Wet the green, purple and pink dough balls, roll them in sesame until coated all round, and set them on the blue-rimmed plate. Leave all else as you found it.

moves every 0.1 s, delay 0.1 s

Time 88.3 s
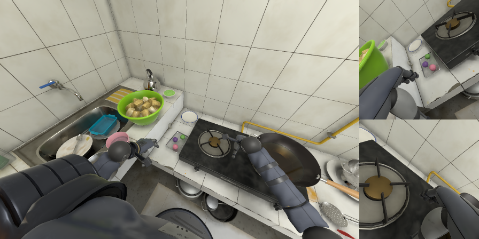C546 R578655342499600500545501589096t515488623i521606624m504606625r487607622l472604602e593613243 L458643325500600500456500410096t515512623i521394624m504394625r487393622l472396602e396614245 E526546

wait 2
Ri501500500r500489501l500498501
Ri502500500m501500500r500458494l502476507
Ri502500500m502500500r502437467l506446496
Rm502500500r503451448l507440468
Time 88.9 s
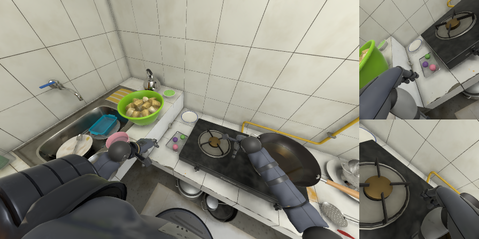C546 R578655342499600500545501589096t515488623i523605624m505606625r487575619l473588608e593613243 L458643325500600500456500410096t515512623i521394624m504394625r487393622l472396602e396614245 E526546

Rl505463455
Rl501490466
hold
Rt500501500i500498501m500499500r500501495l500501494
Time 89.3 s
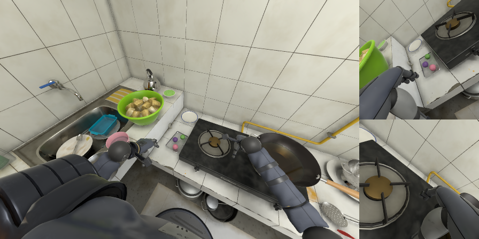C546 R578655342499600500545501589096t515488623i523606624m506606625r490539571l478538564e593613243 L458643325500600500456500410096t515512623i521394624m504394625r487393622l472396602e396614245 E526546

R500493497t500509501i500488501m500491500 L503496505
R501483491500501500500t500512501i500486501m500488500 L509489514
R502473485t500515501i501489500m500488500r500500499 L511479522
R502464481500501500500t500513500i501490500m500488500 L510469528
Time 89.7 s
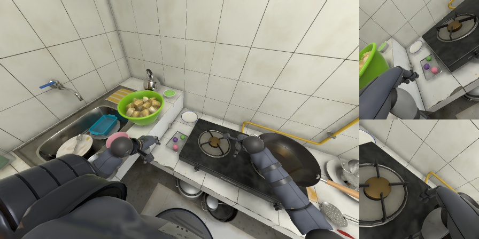C546 R578650340499600500545500589081t515498624i523592626m506596625r490540566l479539560e594613242 L461639329500600500456500410096t515512623i521394624m504394625r487393622l472396602e397616250 E526546

R502458479500502500500t500513500i500489500m500488500 L507462530
R502456478t500507500i500490500m500488500 L504457527
R503455478499502500500t500505500i500496500m500495500e515488498 L501454523
R503455477499502500500t500504500i500497500m500496500 L498452519
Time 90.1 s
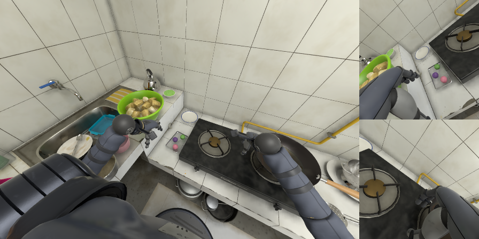C546 R579631330500600500547500588054t515512624i524580626m506581625r490540566l479539560e599610239 L463622342500600500456500410096t515512623i521394624m504394625r487393622l472396602e400617274 E526546

R502455477t500499500i500499500m500499500 L496450514e494475549
R502455477500502500500t500505499i500495499m500496499r500500499l500500499 L494449509e479459545
R502455478t500499500i500499500m500499500r499500500l501500500 L492449504e470446537
R502455477499502500500t500507500i500497500m500497500r500500499l500500499e511482509 L490449500e467439527
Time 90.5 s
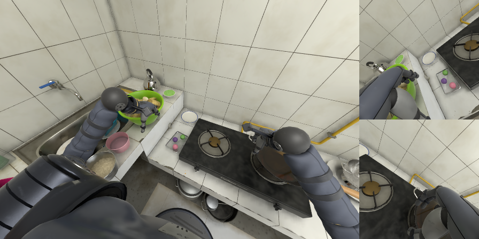C546 R579612320500600501550499587047t515515624i524577625m506578625r490540566l479539559e605605239 L461600347500600500456500410096t515512623i521394624m504394625r487393622l472396602e397605296 E526546

R502455477t500500501i500502500m500501500r500500501l500501500e519471509 L489450495e468436516
R502455478499502500500e526459506 L488450491e469436506
R503454478t500498500m500501500l500500501e531447502 L488451487e478447502
R503454477500502500500e532439497 L487453483e489463501
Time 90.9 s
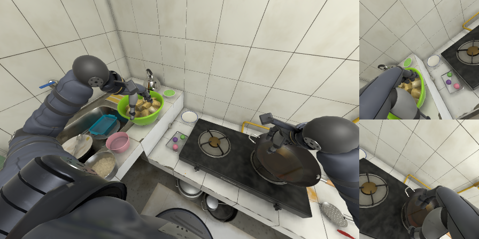C546 R580592310500600500552500585048t515516625i524578625m506579625r490540566l478540559e613593242 L456577344500600500456500410096t515512623i521394624m504394625r487393622l472396602e383577304 E526546

R502456477e527439493 L485456480
R502457478499501501500e521443490 L484458477
R502461481499501501500e514452490 L486465477
R501469485500502500500e509462491 L489473481
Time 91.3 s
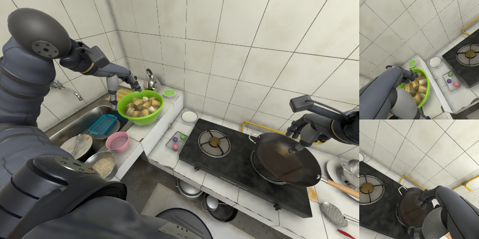C547 R584575300500600500553500585048t515515624i524578625m506578625r490540567l478539560e628569239 L453560334500600501456501410096t515512623i521394624m504394625r487393622l472396602e382566303 E526546

R501481490e504476494 L493483488
Re502490496
hold
R500500501
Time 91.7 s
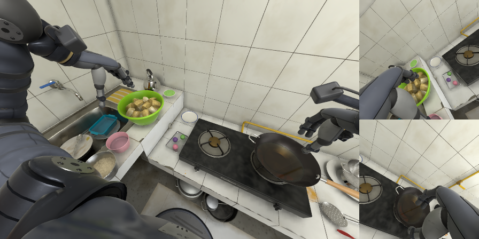C546 R582566297500600500555500583048t515515624i524578625m506578625r490540567l478539560e627556236 L447552331500600500456500410096t515512623i521394624m504394625r487393622l472396602e378558304 E526546

hold
B501500506
B505500521
R500500501 L499500500 B509500539
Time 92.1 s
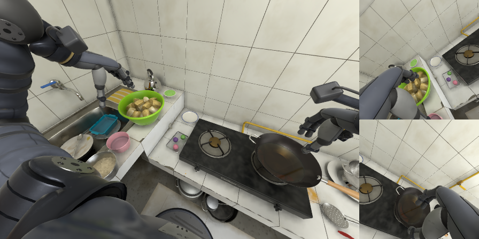C546 R581566297500600500554500584048t515515624i524578625m506578625r490540567l478539560e627556236 L447552331500600500456500410096t515512623i521394624m504394625r487393622l472396602e378558304 E526546

R499500503 B510500549
B510500548
B508500536
B504500517
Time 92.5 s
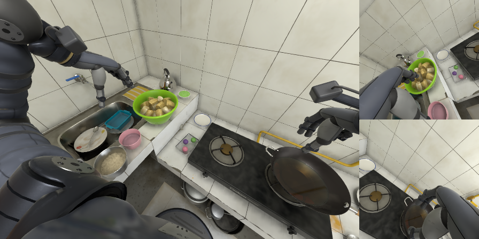C547 R581567302500600500554500584048t515515624i524578625m506578625r490540567l478539560e628557239 L447554334500600500456500410096t515512623i521394624m504394625r487393622l472396602e379560307 E526546

L502499498 B500500506
R502500498 B499500508
B500500517
R499500500 B500500527
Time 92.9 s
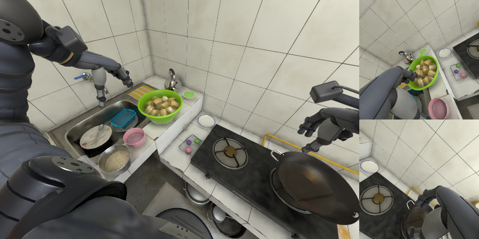C547 R582567300500600500555500583048t515515624i524578625m506578625r490540567l478539560e627557239 L448553334500600500456500410096t515512623i521394624m504394625r487393622l472396602e378560308 E526546

R498500502 B500500535
L499500500 B500500542
B500500548
B500500554
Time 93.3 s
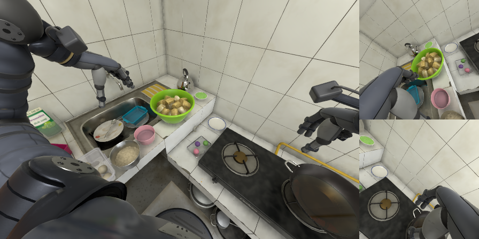C546 R583566299500600500553500585048t515515624i524578625m506578625r490540567l478539560e630556237 L448552330500600500458500409096t515512623i521394624m504394625r487393622l472396602e381559303 E526546

L499500500 B500500560
B500500566
B500500570
R499500500 B500500574
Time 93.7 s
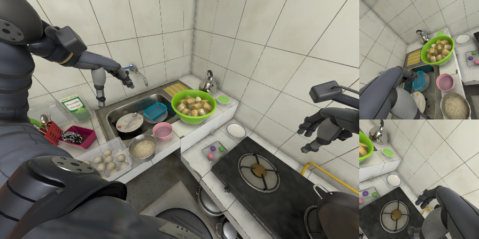C547 R583569298500600500553500585048t515515624i524578625m506578625r490540567l478539560e631559235 L448555328500600500458500409096t515512623i521394624m504394625r487393622l472396602e382562302 E526546

B500500577
B500500579
R500500500500499500500 B500500580
B500500581
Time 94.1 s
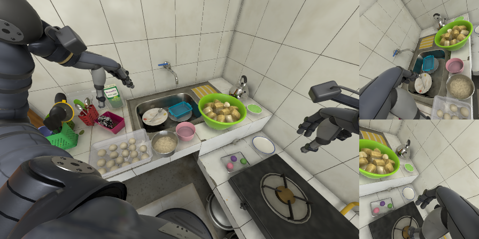C546 R581564303500600500552500585048t515515624i524578625m506578625r490540567l478539560e629554240 L446550332500600500459500409096t515512623i521394624m504394625r487393622l472396602e380556306 E526546

B500500582
B500500581
B500500579
B500500576
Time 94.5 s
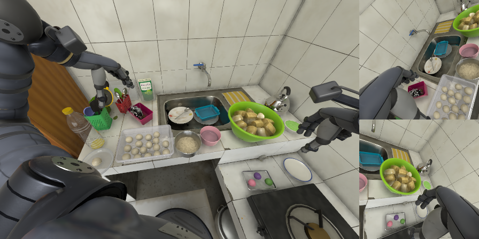C546 R583568298500600500552500585048t515515624i524578625m506578625r490540567l478539560e631558235 L448554328500600500458500409096t515512623i521394624m504394625r487393622l472396602e382560303 E526546

B501500573
B501500569
B500500564
B499500558
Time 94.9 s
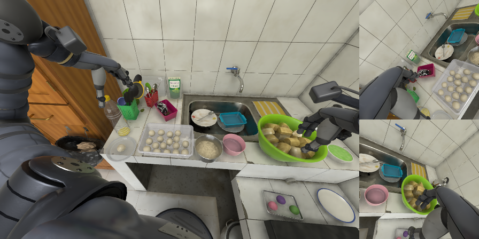C546 R584567298500600500553500585048t515515624i524578625m506578625r490540567l478539560e631557234 L449554329500600500457500410096t515512623i521394624m504394625r487393622l472396602e382560304 E526546

B500500553
B500500546
R501500499 B500500539
B500500532
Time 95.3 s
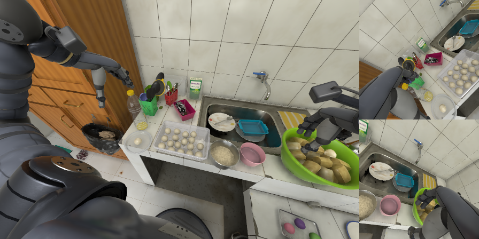C546 R583567299500600500552500586048t515515624i524578625m506578625r490540567l478539560e630557238 L447553329500600500458500409096t515512623i521394624m504394625r487393622l472396602e380560302 E526546

B500500525
B500500517
R501500499500501500500 L502500500 B500500509
hold
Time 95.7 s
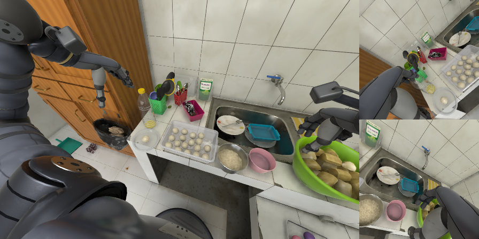C546 R585569295500600500555500584048t515515624i524578625m506578625r490540567l478539560e630559234 L450556329500600500456500410096t515512623i521394624m504394625r487393622l472396602e381562302 E526546

hold
hold
hold
hold
R500501500 L500501500
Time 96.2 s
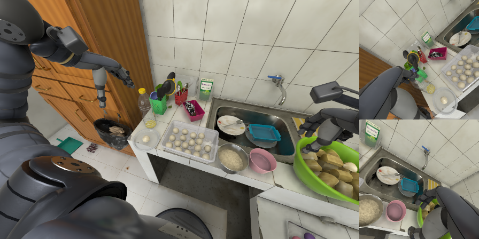C546 R585569295500600500555500583048t515515624i524578625m506578625r490540567l478539560e630559234 L451556329500600500455500411096t515512623i521394624m504394625r487393622l472396602e381562302 E526546

R500506500e500506500 L500506500e500506500
R500513500e500513500 L500512500e500512500
R500518500e500518500 L500518500e500518500
R500522500e500522499 L500523500e501524501
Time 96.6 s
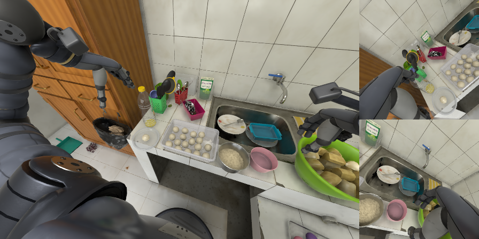C547 R586570295500600500555500584048t515515624i524578625m506578625r490540567l478539560e632559234 L452556329500600500456500410096t515512623i521394624m504394625r487393622l472396602e382561301 E526546

R500525500e500523498 L500526500e502528502
R500523500e500522499 L500522500e501524501
R500519500e500519500 L500518500e500518500
R500518500e500518500 L500518500e500518500
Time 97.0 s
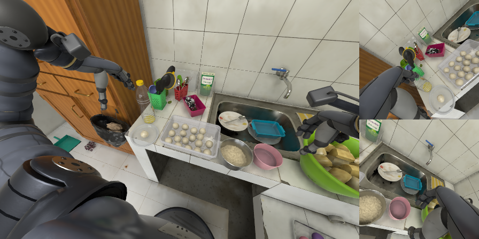C546 R586570295500600500555500584048t515515624i524578625m506578625r490540567l478539560e631558234 L452556329500600500456500410096t515512623i521394624m504394625r487393622l472396602e383562302 E526546

R500518499e500518500 L500518500e500518500
R500519500e500519500 L500518500e500518500
R500519500e500519500 L500519500e500519500
R500519500e500520500 L500520499e500520500
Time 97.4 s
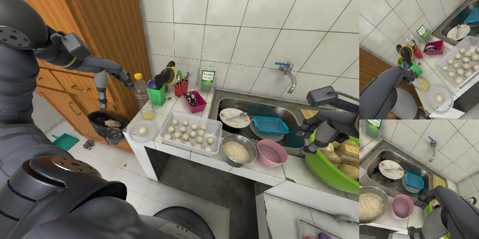C546 R584567295500600500555500584048t515515624i524578625m506578625r490540567l478539560e630555234 L449553328500600500456500410096t515512623i521394624m504394625r487393622l472396602e381559301 E526546

R500519500e500520500 L500519499e500519500
R500518500e500518500 L500518500e500517500
R500519500e500519500 L500519500e499518500
R500521500e500522500 L500520500e499520500
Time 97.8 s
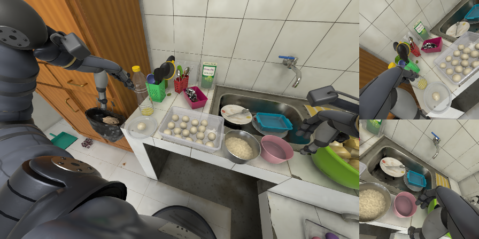C546 R587571296500600500555500584048t515515624i524578625m506578625r490540567l478539560e633559235 L453557329500600500456500410096t515512623i521394624m504394625r487393622l472396602e384563302 E526546

R500519500e500521501 L500519500e499518499
R500514500e499517502 L500514500e497512498
R500508499e500510502 L500508500e498507498
hold
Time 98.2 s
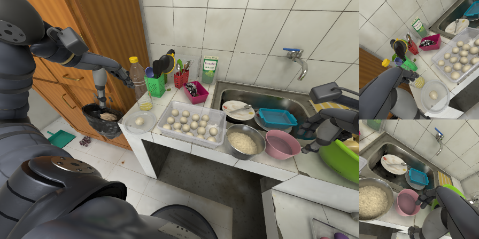C546 R587567296500600500556500583048t515515624i524578625m506578625r490540567l478539560e633556235 L454553331500600500455500411096t515512623i521394624m504394625r487393622l472396602e384559304 E526546

R500500500
hold
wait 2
E494501
E473503
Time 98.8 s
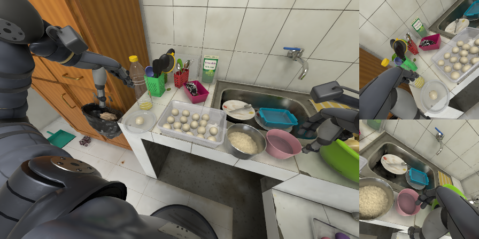C546 R588566296500600500556500583048t515515624i524578625m506578625r490540567l478539560e633556235 L454552331500600500455500411096t515512623i521394624m504394625r487393622l472396602e384558303 E526546

E441506
E408510
E383513
E372514
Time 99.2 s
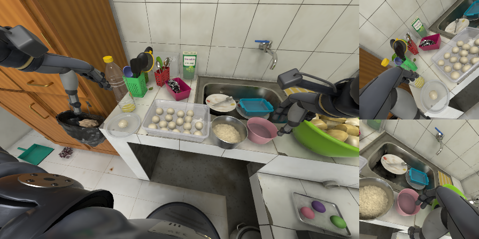C548 R575567307500600500541500591048t515515624i524578625m506578625r490540567l478539560e630557255 L438553320500600500470500405096t515512623i521394624m504394625r487393622l472396602e373559282 E515548

E376514
E395512
E427508
hold
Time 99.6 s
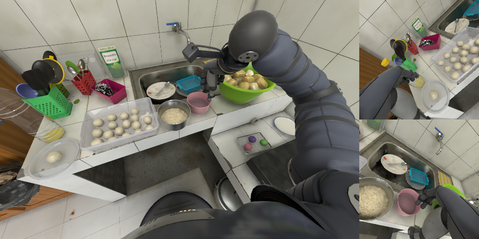C551 R525565334500600500489500599048t515515624i524578625m506578625r490540567l478539560e599555316 L400551275500600500523500403096t515512623i521394624m504394625r487393622l472396602e363557209 E484551

hold
hold
hold
hold
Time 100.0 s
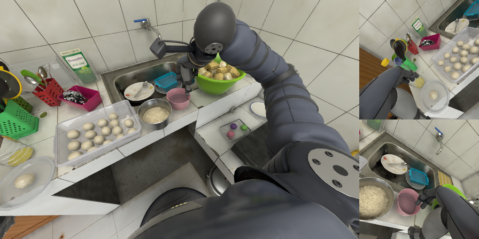C553 R501566340500600500471500596048t515515624i524578625m506578625r490540567l478539560e577556336 L389552258500600500541500409096t515512623i521394624m504394625r487393622l472396602e366558187 E476552

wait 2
R503510505501502499500e508500497
R508521510501505497500e515498494
R514530513501508495500e521492491
R520535514501510495500e524490488
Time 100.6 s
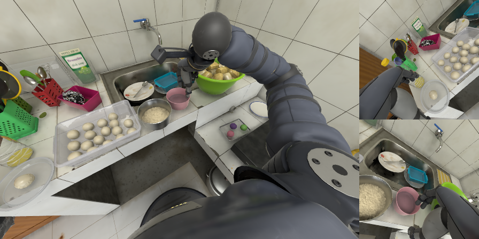C552 R501572345502600501475500597048t515515624i524578625m506578625r490540567l478539560e578557337 L387553262500600500540500408096t515512623i521394624m504394625r487393622l472396602e363559190 E476552

R527536512500511494500e527490487
R533535508499512494500e525498485
R538530504499512494500
R541528501498511495500
